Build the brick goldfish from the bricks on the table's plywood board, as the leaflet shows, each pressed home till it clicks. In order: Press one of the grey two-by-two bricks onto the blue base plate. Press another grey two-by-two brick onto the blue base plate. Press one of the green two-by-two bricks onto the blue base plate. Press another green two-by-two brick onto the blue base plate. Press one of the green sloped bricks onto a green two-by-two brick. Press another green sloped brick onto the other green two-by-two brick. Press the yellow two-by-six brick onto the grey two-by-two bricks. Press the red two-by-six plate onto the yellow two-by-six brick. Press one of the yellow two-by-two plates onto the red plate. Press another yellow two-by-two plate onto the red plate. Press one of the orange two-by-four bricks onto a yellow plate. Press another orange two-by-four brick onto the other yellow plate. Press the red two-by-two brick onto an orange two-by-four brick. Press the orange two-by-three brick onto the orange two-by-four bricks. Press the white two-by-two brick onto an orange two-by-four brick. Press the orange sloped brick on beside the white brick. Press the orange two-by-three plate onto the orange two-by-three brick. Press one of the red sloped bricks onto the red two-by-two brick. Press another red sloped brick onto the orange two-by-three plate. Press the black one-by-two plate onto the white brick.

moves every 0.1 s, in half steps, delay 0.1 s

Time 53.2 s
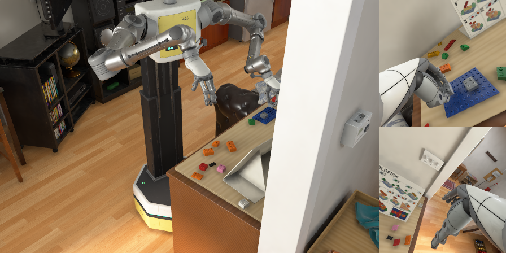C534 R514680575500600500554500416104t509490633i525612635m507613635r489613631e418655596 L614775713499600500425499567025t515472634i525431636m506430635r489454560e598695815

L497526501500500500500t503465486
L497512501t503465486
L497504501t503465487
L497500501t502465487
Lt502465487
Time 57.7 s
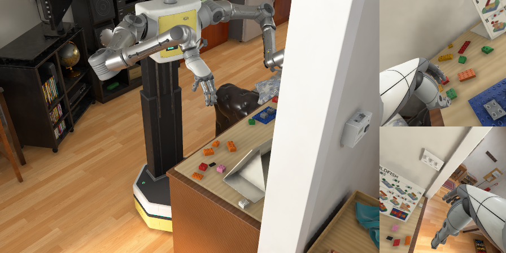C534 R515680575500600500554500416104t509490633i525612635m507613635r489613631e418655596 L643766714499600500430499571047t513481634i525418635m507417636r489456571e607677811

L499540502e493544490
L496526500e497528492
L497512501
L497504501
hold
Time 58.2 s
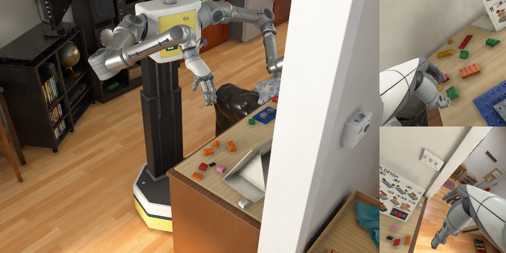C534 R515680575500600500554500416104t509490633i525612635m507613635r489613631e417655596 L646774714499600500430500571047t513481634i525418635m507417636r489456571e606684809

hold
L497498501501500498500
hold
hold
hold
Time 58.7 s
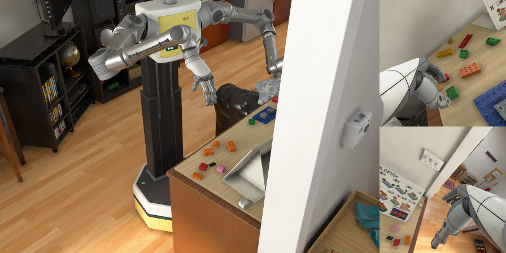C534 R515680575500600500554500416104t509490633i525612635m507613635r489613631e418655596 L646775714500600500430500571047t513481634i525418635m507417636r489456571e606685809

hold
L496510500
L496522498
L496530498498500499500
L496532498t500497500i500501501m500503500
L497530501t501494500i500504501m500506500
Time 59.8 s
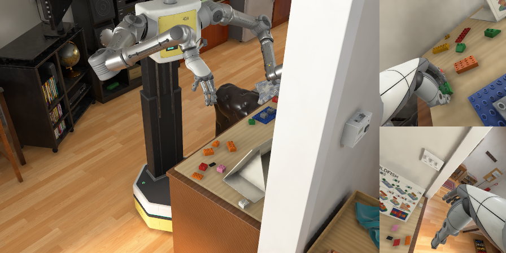C534 R515680575500600500554500416104t509490633i525612635m507613635r489613631e418655596 L645785713500600500430500571030t515473635i525427636m507427636r489456571e603695807

Lt500494499i500504499m500504499
Lt502480494i499510497m499509496r500500498
Lt504467488i498515494m499514493r500500497
L497492501t504464486i498517494m499516493r500500497
L497482501t504464486i497519494m499518493r500500497
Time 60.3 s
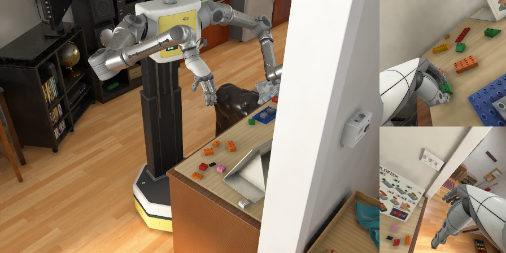C534 R515680575500600500554500416104t509490633i525612635m507613635r489613631e418655596 L645785713500600500430500571026t515471634i526429635m506429635r489456569e603695807

L496468500t504465486r500500497
L492456498t504465486m500518492r500500497
L476446489t504465486r500499497
L457444478t504465486r500499497
L435450465t504465486i498519493r500499497
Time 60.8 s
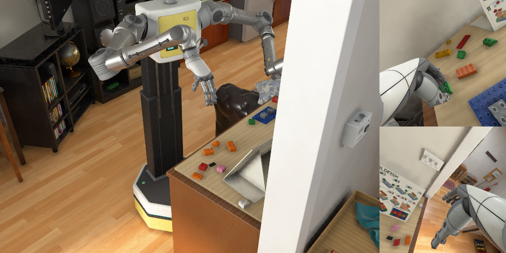C534 R515680575500600500554500416104t509490633i525612635m507613635r489613631e418655596 L642775712500600499430501571025t515471634i525429636m508429636r489456564e605689809

L416460454500498500500t504465486r500499497e506512483
L401468447t504465486
L397472446501498503500t504465486r500499499
L395476442t504465486
L398486444t504465486
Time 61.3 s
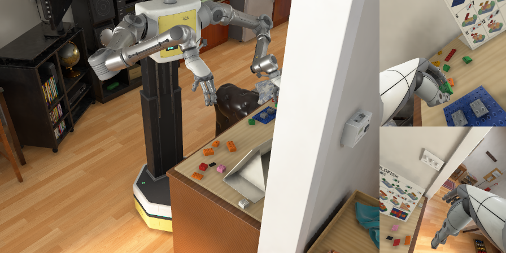C534 R515680575500600500554500416104t509490633i525612635m507613635r489613631e418655596 L618765698500600499429500570025t515471634i526430636m508429636r489454560e605694805

L416512457500500500500t504465486e488570450
L443536471t504465486
L469544486t504465486
L488542497t504465486
L497532501t504465486
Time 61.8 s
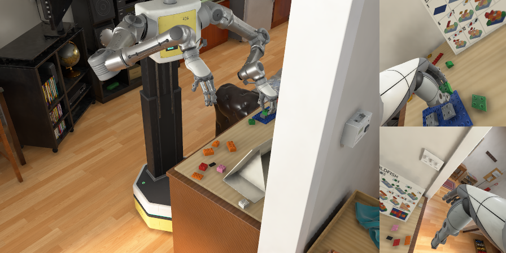C534 R515680575500600500554500416104t509490633i525612635m507613635r489613631e418655596 L602772689500600500428500570025t515471634i526430636m508429635r489454560e601711795

L499520502t504465486
L497510501t504465486
Lt504464486
L499500502t504464486
Lt504464486
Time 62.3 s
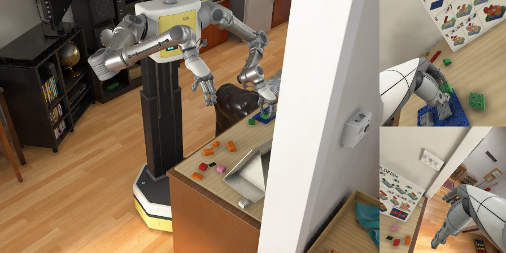C534 R514680575500600500554500416104t509490633i525612635m507613635r489613631e417655596 L602776689500600500429500570025t515471634i526430636m508429635r489454560e599714795

Lt504464486
Lt504464486
Lt504464486
Lt504464486
L497500501500498500500t504464486i497518494
L498504504501496498500t504464486
L499508506501496498500t504464486
L498514504t504464486
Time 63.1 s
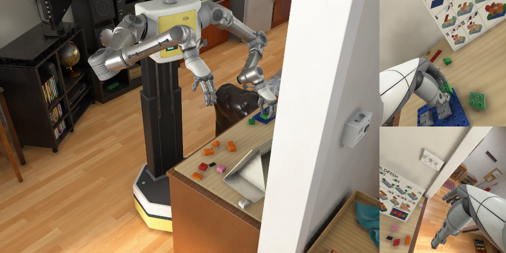C534 R515680575500600500554500416104t509490633i525612635m507613635r489613631e418655596 L602777690500600500427500569025t515471634i525429636m508429635r489454560e598714795

L498516504t504464486
L498514504t504464486
L497512505t504464486i498518494m498518492
L498510504t504464486
L499508502t504464486
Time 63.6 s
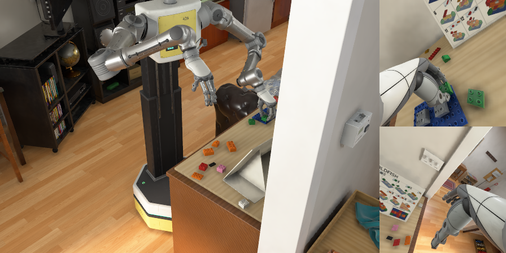C534 R515680575500600500554500416104t509490633i525612635m507613635r489613631e418655596 L602781691500600500427500568025t515471634i526429636m507429636r489454560e596716795

L499506502t504464486
L499504502t504464486
L497504501t504464486
L497508501t504464486
L499512502t504464486
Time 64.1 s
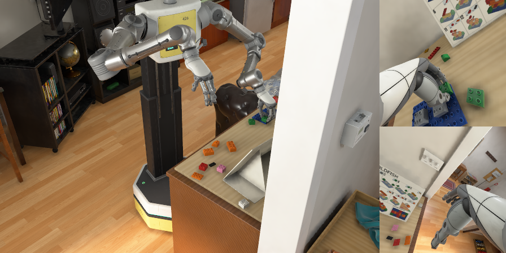C534 R514680575500600500554500416104t509490633i525612635m507613635r489613631e418655596 L602783691501600500427501568025t515471634i526430636m507429635r489454560e595717795

L499516502t504464486m499517493
R500500500 L499522502t504464486
L499524502t504464486i497518494e497508492
L499524502t504464486e499506493
Lt504464486
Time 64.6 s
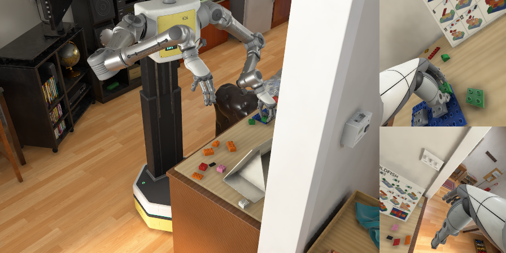C534 R514680575500600500554500416104t509490633i525612635m507613635r489613631e418655596 L602783690501600499427501568025t515472634i525430635m506430634r489454560e595717795

Lt504463486
Lt504463486
L498520504t504463485
L498508504t504463485
L499498502t504463486
L498498499t504463486
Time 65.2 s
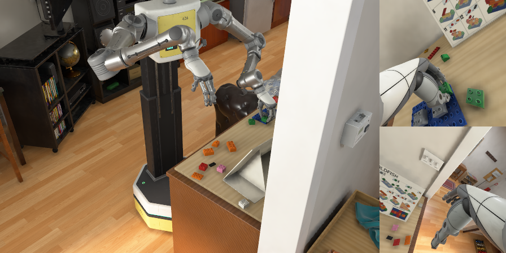C534 R514680575500600500554500416104t509490633i525612635m507613635r489613631e418656595 L602783690501600500427501568025t515472634i525431635m506431634r489454560e596717794

L498498499500502500500t504463486
L497500501t504464486i498518494
L497500501500502500500t504464486m500517493
L497502501t504464486
Lt504464486
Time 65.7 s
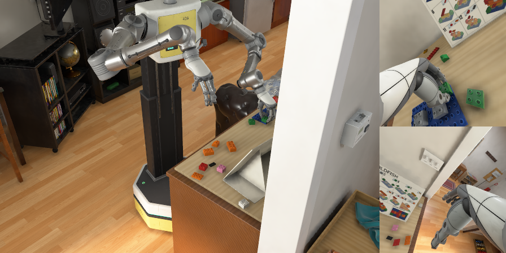C534 R514680575500600500554500416104t509490633i525612635m507613635r489613631e417655595 L602783690500600500428500569025t515472634i525430635m507430635r489454560e596717794

L499502502t504464486
L501502503t504464486
L498504504t504464486
L496504503t504463486
Lt504464486
L499506502t504464486
L499512502t504464486
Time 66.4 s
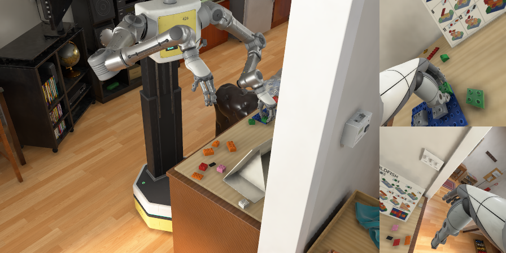C534 R514680575500600500554500416104t509490633i525612635m507613635r489613631e418655596 L602783690501600500428500569025t515472634i525430635m507430635r489454560e596717794

L499518502t505464486
L499522502t505464486
L499524502t504463486m499516493
L498526504t504463486
Lt504463486
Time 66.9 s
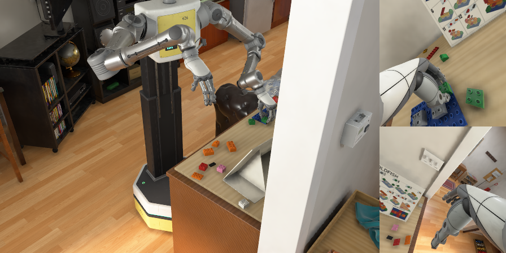C534 R514679575500600500554500416104t509490633i525612635m507613635r489613631e418655595 L602784690500600500428500569025t515472634i525431635m507430635r489454560e596717794

Lt504463486
Lt504463486
Lt504463486
Lt504463486
Lt504463486
L498524504t504463486
L499522502t504463486
L497524501t504463486
L496526503t504463486
Lt504463486
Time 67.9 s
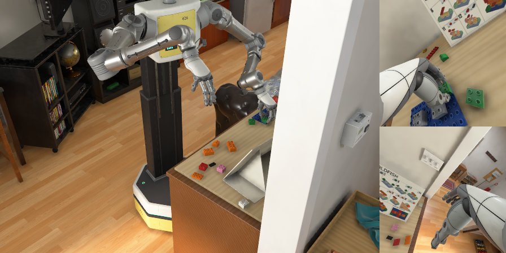C534 R514680575500600500554500416104t509490633i525612635m507613635r489613631e418656595 L602784690500600501428500570025t515472634i525431635m507431634r489454560e596717794

Lt504463486
Lt504463486
L498528504t504463486
Lt504463486
Lt504463486
L498524504t503472491i499513496m500512496
L498512504t501490498i500505499m500504499
L497500501t500501500i500499500m499500500
L497498501m500499500
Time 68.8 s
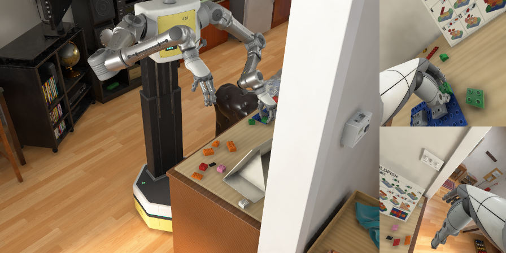C534 R514680575500600500554500416104t509490633i525612635m507613635r489613631e418656595 L602784690500600501428499569026t515473634i525430635m507430635r489454560e596717794

L496498503i499499500
Lt500499500i500499500m500499500
Lt500502500i500497500m500497500
L499498502t500503500i500496500m500496500
hold
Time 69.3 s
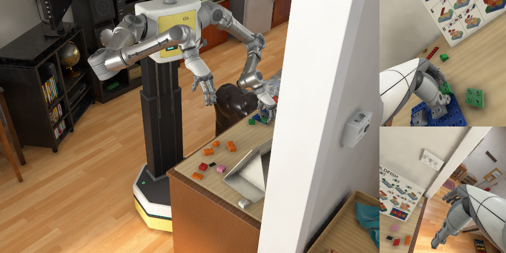C534 R514679575500600500554500416104t509490633i525612635m507613635r489613631e417655596 L602784690500600500428500569032t514476634i525427635m507427635r489454560e595717794

Lt500500499i500498500m500499500r500502504
Lt500500499i500498500m500498500r500503507
Lt500502500i501495500m500495500r500502507
L497496501r500500506
Lr500500504
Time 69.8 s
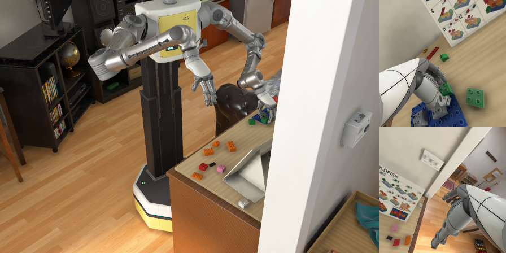C534 R515680575500600500554500416104t509490633i525612635m507613635r489613631e417655596 L602784690500600500428500569040t514478634i525421636m507421635r489457568e595717795

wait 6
L499500502
hold
hold
hold
L497496501
L496494503e507494494
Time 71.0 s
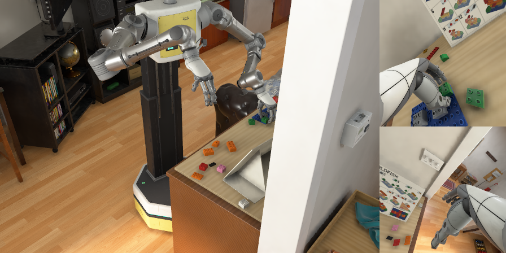C534 R515680575500600500554500416104t509490633i525612635m507613635r489613631e417655596 L602784690500600500428500569043t514479634i526420636m507420635r489457571e596717794

hold
L498500504
hold
L496502503
Lt500498500i500502500m500501500
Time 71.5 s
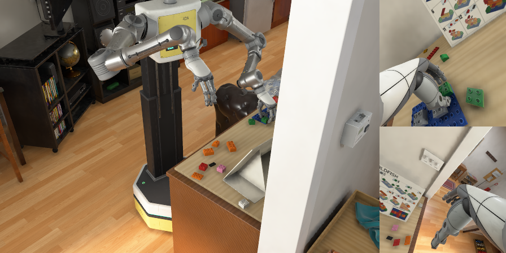C534 R515680575500600500554500416104t509490633i525612635m507613635r489613631e417655596 L602784690500600500428500569043t514479634i526420636m507420635r489457571e596716795

Lt501495500i500506500m500504500
Lt501495500
Lt501496500i500506500m500504500
Lt501496500i500506500m500504500
Li500506500m500504501
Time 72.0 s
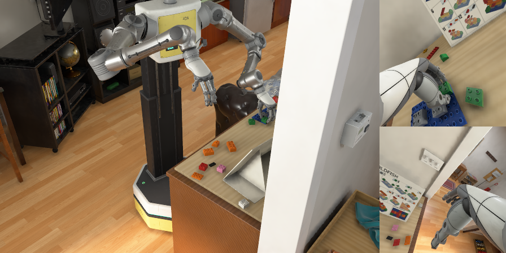C534 R515680575500600500554500416104t509490633i525612635m507613635r489613631e417655596 L602784690500600500428500569032t515474634i526427636m507425635r489457571e596717795

Lt500501500i500501499m500504500
Lm500505500
Lm500505500
Lt501492499i499504500m500502499
L499498502t502478494i498510498m500507496r500499498
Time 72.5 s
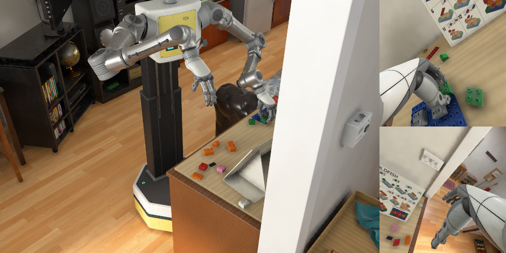C534 R515680575500600500554500416104t509490633i525612635m507613635r489613631e417655596 L602784690500600500428500569030t514475634i526429635m507430636r489457571e596717795

Lt504466489i498515496m499513494r500500497
Lt504465487i498517494m499516493r500500497
Lt503466488i498518494m499517493r500500497
Lt503466488r500500497
Lt503466487r500500497
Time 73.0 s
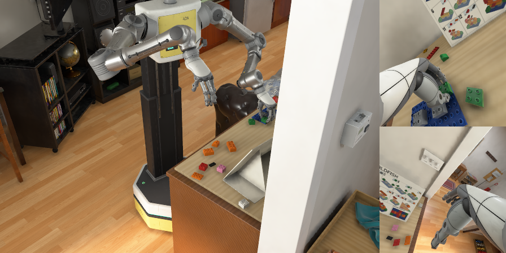C534 R515680575500600500554500416104t509490633i525612635m507613635r489613631e417655596 L602784690500600500428500569025t515472634i526430635m506430635r489456567e596717795

Lt503466487r500499497
Lt503466487r500499497
Lt503466487r500499497
Lt503466487i497518494
Lt503466487r500499498
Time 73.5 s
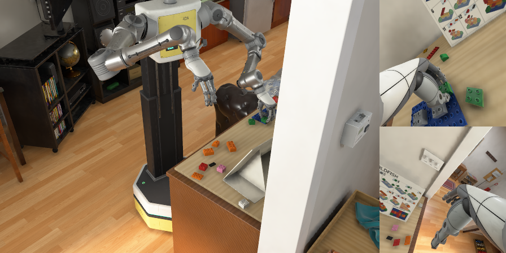C534 R515680575500600500554500416104t509490633i525612635m507613635r489613631e417655596 L602784690500600500428500569025t515471634i526430635m506430635r489455562e596717795

Lt503466487
L497504501t503466487r500499499
L497512501t503466487
L499516502t503466487
L499518502t503466487
L499520502t504466487
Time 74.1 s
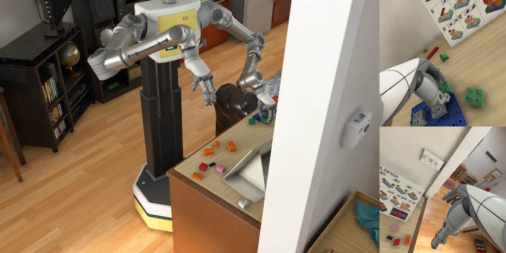C534 R514680575500600500554500416104t509490633i525612635m507613635r489613631e418655596 L602784690501600500428501569025t515472634i525430635m506430635r489454560e596717795

Lt504465487i498517494
Lt504465487
Lt504465487
L498518504t503473491i498513496m500512495
L499510502t501491498i499504499m500504499
L499500502t500501500i500499500m500499500
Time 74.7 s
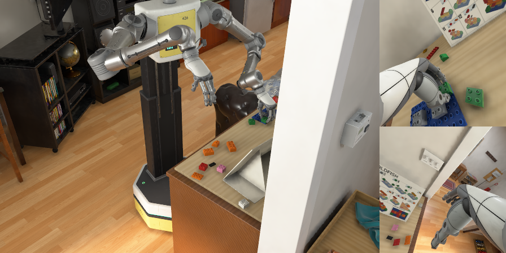C534 R514680575500600500554500416104t509490633i525612635m507613635r489613631e418655595 L602784690500600500428500569025t515472634i525431635m506431634r489454560e596717794

L497498501
L496498503
L496494503t500499500i500499500m500499500
L498492504t500501500i500497500m500498500
L499488502t499504500i500493500m500493500r500501503
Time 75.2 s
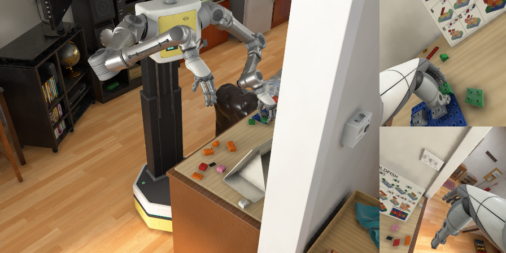C534 R515680575500600500554500416104t509490633i525612635m507613635r489613631e417655596 L602784690500600500428500569030t514475634i525429635m506429635r489454560e596717795

L500482500t500502500i500497500m500496500r500502505
L498470499t500503500i500495500m500495500r500502506
L497460501500502500500t499504500i500494500m500494500r500501506
L487454500500514500500r500501505
L473456501500526500500t500502500r500500504e530458503
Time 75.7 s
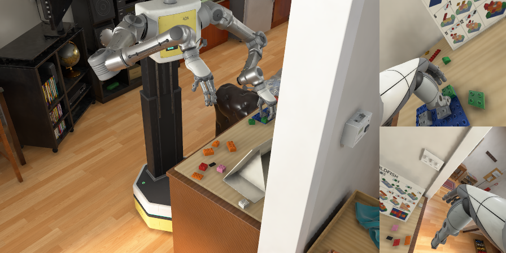C534 R515680575500600500554500416104t509490633i525612635m507613635r489613631e417655596 L602778690500600500428500570042t514479634i525421635m506421635r489456567e598714795

L465464499500538500500
L457472498500548500500
L451476497500556500500
L449480496499558502500
L453490498501550503500
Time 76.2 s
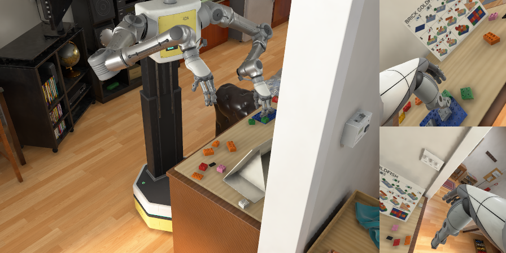C534 R515680575500600500554500416104t509490633i525612635m507613635r489613631e417655596 L592769689501600500460501592047t513481634i525418635m506418635r489456571e605702797

L461504499501540503500
L476520500499524502500
L491532500
L497530501
L497518501
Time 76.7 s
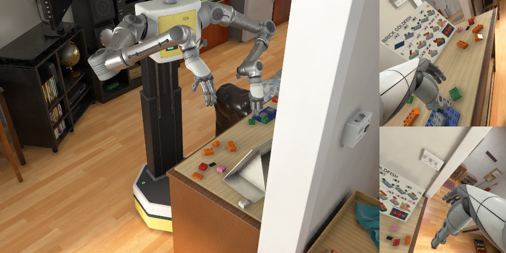C534 R515680575500600500554500416104t509490633i525612635m507613635r489613631e417655596 L584772689500600500488500599047t513481634i525418635m506417635r489456571e608699795

L497510501
hold
hold
hold
L498510504
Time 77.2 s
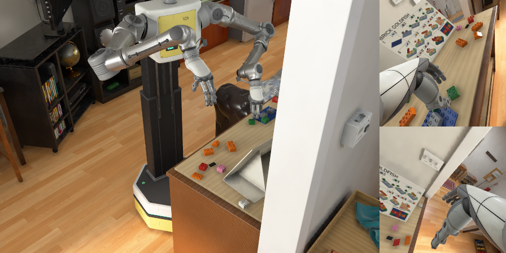C534 R515680575500600500554500416104t509490633i525612635m507613635r489613631e417655596 L584775688500600500488500599047t513481634i525418635m506417635r489456571e607701795

L496524503
L496532503
L497532501t500498500i500501500m500501500
L499530502t501494500i500504500m500504500
L497524501t501495500e497512492
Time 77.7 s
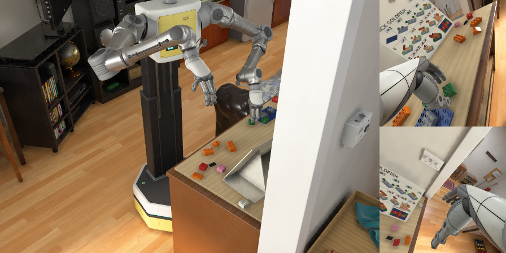C534 R515680575500600500554500416104t509490633i525612635m507613635r489613631e417655596 L584782689500600500488500599045t514480634i525418635m506418635r489456571e604705795

L497514501t501496500i500504500m500504500
L499508502t501496500i500504500m500504500
Li500504500m500504500
Lt501497500i500504500m500504500
Lt501497500i500504500m500504500
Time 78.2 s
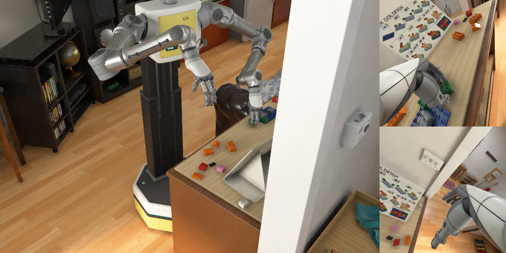C534 R515680575500600500554500416104t509490633i525612635m507613635r489613631e417655596 L584785689500600500488500599031t515473634i525425635m506425635r489456571e603707795

Lt501497500i500504500m500504500
Lt499500500i500499500m500499500
L497492501t501487497i499505499m500504499r500500499
L499482502t503474492i499511497m500511496r500500497
L501468503t504466487i498517495m500516494
L503456508500498500500t503468487i498517494m499516493r500500497
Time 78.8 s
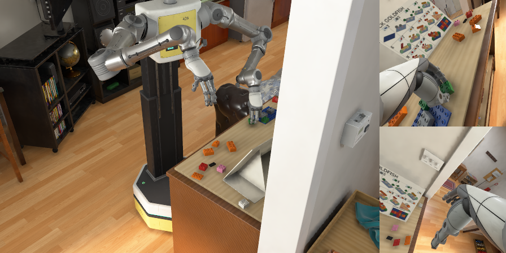C534 R515680575500600500554500416104t509490633i525612635m507613635r489613631e417655596 L584783689500600500488500599027t515470634i525427635m507427635r489456569e604706795

L512448521500490500500t503468488i498519494m499518493r500500497
L525446536500480500500t503468488r500500497
L540454556500470500500t503468487r500500497
L552464573500462500500t503467487i497517494m499517493r500499497
L560472583500456500500t503467487r500499497
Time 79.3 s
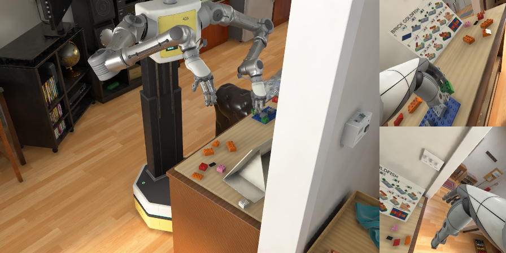C534 R515680575500600500554500416104t509490633i525612635m507613635r489613631e417655596 L588772694500600500478500598025t515470634i526428635m507428635r489456565e605695803

L566476586500454500500t503467487e481440560
L567480589500454500500t503467487r500499498
L564486585500454500500t503467487
L553510571501464498500t503467487r500499499
L539536553503476499500t503467487
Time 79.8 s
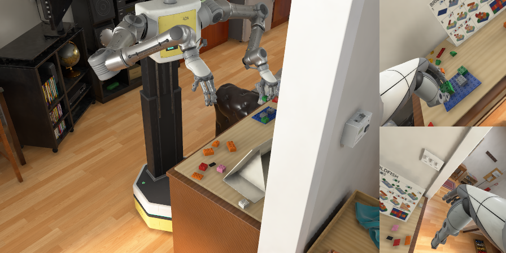C534 R515680575500600500554500416104t509490633i525612635m507613635r489613631e418655596 L607765719498600499437500578025t515470634i525428635m507428635r489454561e599679821

L521546532503486499500t503467487
L506544511t503467487
L499534502t503467487
L497520501t503467487
L497508501t503467487e500510496
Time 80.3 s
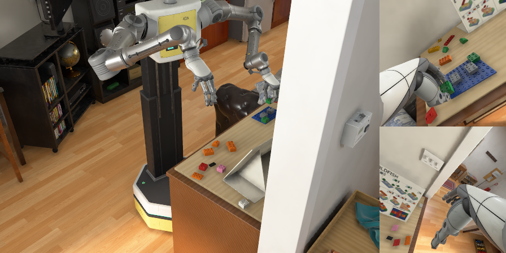C534 R515680575500600500554500416104t509490633i525612635m507613635r489613631e418655595 L613775726499600500428499570025t515470634i525428635m507428635r489454560e594686824

L497504501t503467487e504502497
Lt503467487
Lt503467487
Lt503467487
Lt503467487
Lt503467487
Lt503467487
Lt503467487
L499504502499500497500t502467487
